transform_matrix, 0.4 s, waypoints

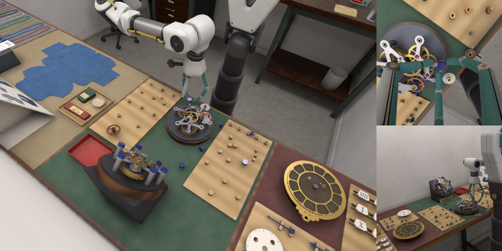R 279 -76 937, 1 0 -100, -100 0 -1, 29, tips 0 -19 199, 20 13 200, -17 8 200. Camera 827 175 1547, -56 -25 -79, -50 86 8
matrix: 0.002 -1.000 0.005 0.279 -1.000 -0.002 0.000 -0.076 0.000 -0.005 -1.000 0.937; gripper: 0.029; thumb: 0.000 -0.019 0.199; index: 0.020 0.013 0.200; middle: -0.017 0.008 0.200

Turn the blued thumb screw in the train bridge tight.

matrix: -0.007 -1.000 0.004 0.276 -1.000 0.007 0.001 -0.078 -0.001 -0.004 -1.000 0.938; gripper: 0.026; index: 0.016 0.009 0.200; middle: -0.017 0.009 0.200
